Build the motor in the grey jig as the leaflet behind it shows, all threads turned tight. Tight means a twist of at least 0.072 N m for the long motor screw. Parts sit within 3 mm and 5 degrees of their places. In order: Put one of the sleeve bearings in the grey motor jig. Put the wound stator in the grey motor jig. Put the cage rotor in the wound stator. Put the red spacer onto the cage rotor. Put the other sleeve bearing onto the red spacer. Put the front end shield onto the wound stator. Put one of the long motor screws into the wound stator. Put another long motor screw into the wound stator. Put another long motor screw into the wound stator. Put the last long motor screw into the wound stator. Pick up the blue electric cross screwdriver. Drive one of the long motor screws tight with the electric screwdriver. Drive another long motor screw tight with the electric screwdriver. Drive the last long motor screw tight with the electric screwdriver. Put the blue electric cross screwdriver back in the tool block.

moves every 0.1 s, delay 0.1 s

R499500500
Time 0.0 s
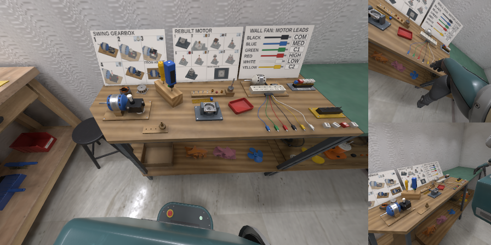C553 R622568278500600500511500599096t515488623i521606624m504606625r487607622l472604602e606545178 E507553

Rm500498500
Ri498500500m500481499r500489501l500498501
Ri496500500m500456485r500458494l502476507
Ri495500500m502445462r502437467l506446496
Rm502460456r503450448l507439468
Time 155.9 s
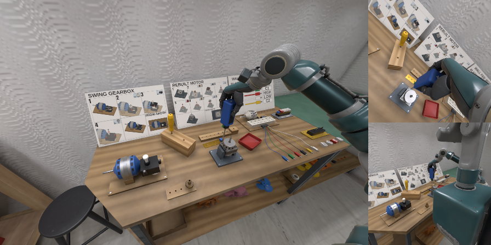C536 R544561356500600501454499589036t518522624i522573626m504573626r487565621l473567609e607550284 E491536

R501482500501516499500e496488503
R505487501500517499500
R511494504500518499500
R514498505500518498500
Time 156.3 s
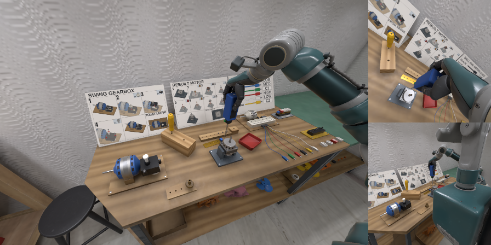C536 R547556358502600501477499597036t517522624i522573626m504573626r487565621l473567609e606547285 E491536

R515499505500517498500t500538485r502498500
R514499505500517498500
R514500505500517499500
R510499504500513499500
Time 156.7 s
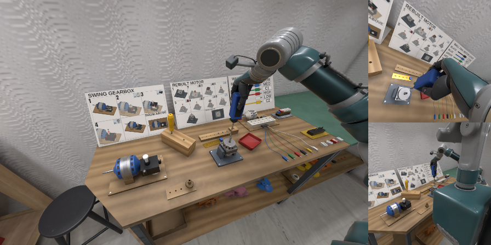C536 R554557361503600500505500600036t515522624i522573626m504573626r487565621l473567609e605546286 E491536

R505499501t500537486r502496499
hold
hold
hold
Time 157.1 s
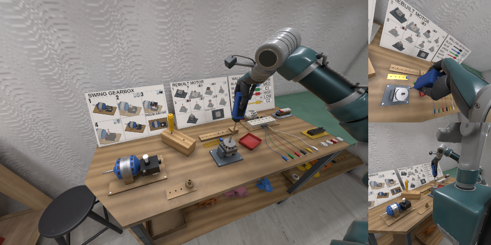C536 R555557361504600500508500600036t514522624i522572626m504573626r487565621l473567609e605546286 E491536

hold
hold
R500498498500500503500
R502498497500500505500
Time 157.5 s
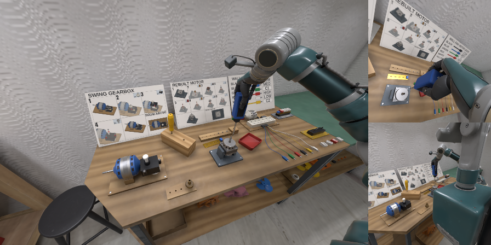C536 R555557361501600500508500600036t514522624i522572626m504573626r487566622l473567609e605546285 E491536

R502498497500500504500
hold
hold
Rt503538485i498476492
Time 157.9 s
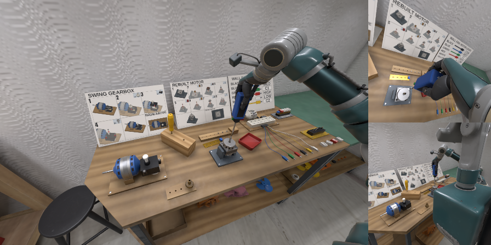C536 R556557361499600500508500600036t514522624i522572626m504573626r487566622l473567609e606547284 E491536

hold
R499499498
R499502498
R499505498
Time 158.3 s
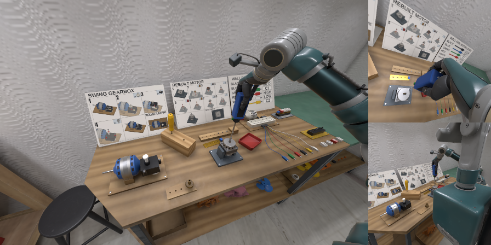C536 R556557360499600500508500600036t514522624i521572626m504573626r487565622l473567609e606547284 E491536

R500506498
R500506499
R499505499
R498505499
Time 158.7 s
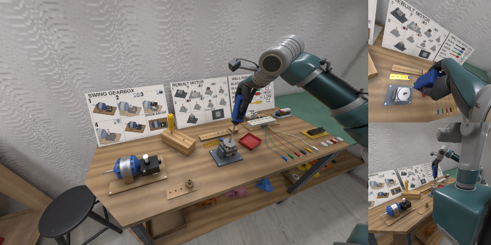C536 R556561360499600500508500600036t514522624i521572626m504573626r487565621l473567609e607548283 E491536

R499505498
R499505498
R499505498
R499506499
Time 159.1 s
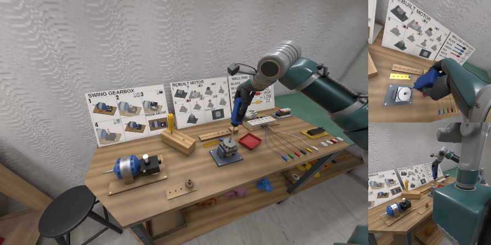C536 R556563360499600500508500600036t514522624i521572626m504573626r487565621l473567609e608549283 E491536

R499506499
R499507499
hold
hold
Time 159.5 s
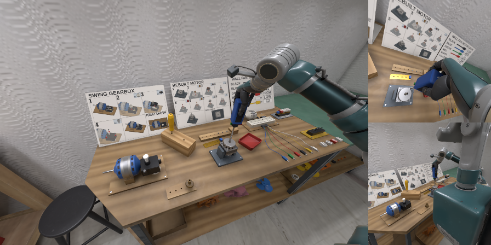C536 R556564361499600501508499600036t514521624i521572625m504573626r487565621l473567609e608550283 E491536

R500507499
hold
hold
hold
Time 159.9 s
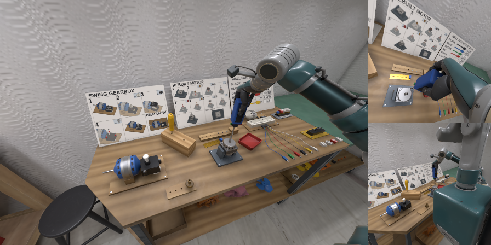C536 R556564361499600501508499600036t514521624i521572625m504573625r487565621l473567609e608550283 E491536

R499507499
hold
hold
hold
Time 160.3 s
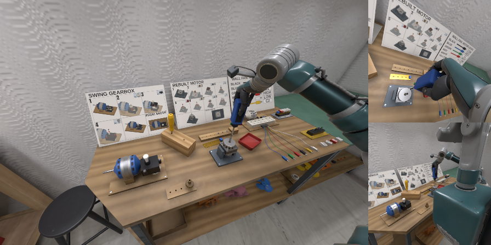C536 R556564361499600501508499600036t514521624i521572625m504573626r487565621l473567609e608550283 E491536

hold
hold
hold
hold
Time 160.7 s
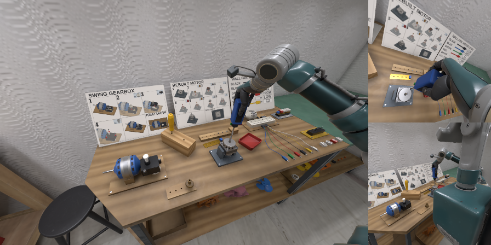C536 R556564361499600501508499600036t514521624i521572625m504573626r487565621l473567609e608550283 E491536

R499506498499501500500
hold
R500507498
hold
